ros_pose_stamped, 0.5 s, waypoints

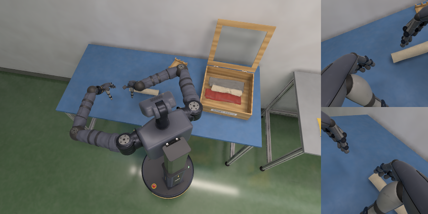R 538 35 1012, 6 31 -95, 98 -19 0, 92, tips 15 -7 125, 21 100 126, 4 100 125, -12 101 121, -27 98 105. L 592 166 1013, -17 -26 -95, -84 54 0, 92, tips 15 7 125, 21 -100 125, 4 -100 125, -13 -100 121, -28 -100 104. Base. Camera -348 179 2341, 43 -19 -88, -46 -89 -4
right_pose: {position: {x: 0.5384, y: 0.0354, z: 1.0125}, orientation: {x: -0.762, y: -0.628, z: -0.120, w: 0.101}}
right_gripper: {position: 0.0924}
right_thumb: {thumb_x: 0.0149, thumb_y: -0.0070, thumb_z: 0.1245}
right_index: {index_x: 0.0213, index_y: 0.1003, index_z: 0.1257}
right_middle: {middle_x: 0.0042, middle_y: 0.1005, middle_z: 0.1253}
right_ring: {ring_x: -0.0124, ring_y: 0.1008, ring_z: 0.1213}
right_little: {little_x: -0.0270, little_y: 0.0979, little_z: 0.1053}
left_pose: {position: {x: 0.5924, y: 0.1664, z: 1.0129}, orientation: {x: 0.472, y: -0.867, z: 0.076, w: 0.138}}
left_gripper: {position: 0.0923}
left_thumb: {thumb_x: 0.0146, thumb_y: 0.0070, thumb_z: 0.1245}
left_index: {index_x: 0.0209, index_y: -0.1001, index_z: 0.1254}
left_middle: {middle_x: 0.0039, middle_y: -0.1004, middle_z: 0.1255}
left_ring: {ring_x: -0.0127, ring_y: -0.1004, ring_z: 0.1214}
left_little: {little_x: -0.0276, little_y: -0.0999, little_z: 0.1044}
base: {forward: 0.0000, left: 0.0000, turn_left: 0.000}

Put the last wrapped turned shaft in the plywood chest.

right_pose: {position: {x: 0.5383, y: 0.0364, z: 1.0121}, orientation: {x: -0.762, y: -0.628, z: -0.120, w: 0.101}}
right_gripper: {position: 0.0923}
right_thumb: {thumb_x: 0.0150, thumb_y: -0.0069, thumb_z: 0.1245}
right_middle: {middle_x: 0.0042, middle_y: 0.1002, middle_z: 0.1253}
right_ring: {ring_x: -0.0125, ring_y: 0.1005, ring_z: 0.1211}
right_little: {little_x: -0.0269, little_y: 0.0980, little_z: 0.1053}
left_pose: {position: {x: 0.5924, y: 0.1665, z: 1.0129}, orientation: {x: 0.472, y: -0.867, z: 0.078, w: 0.139}}
left_thumb: {thumb_x: 0.0146, thumb_y: 0.0071, thumb_z: 0.1247}
left_middle: {middle_x: 0.0039, middle_y: -0.1006, middle_z: 0.1255}
left_ring: {ring_x: -0.0127, ring_y: -0.1001, ring_z: 0.1212}
left_little: {little_x: -0.0275, little_y: -0.1000, little_z: 0.1044}
base: {forward: 0.0090, left: -0.0010, turn_left: -0.219}
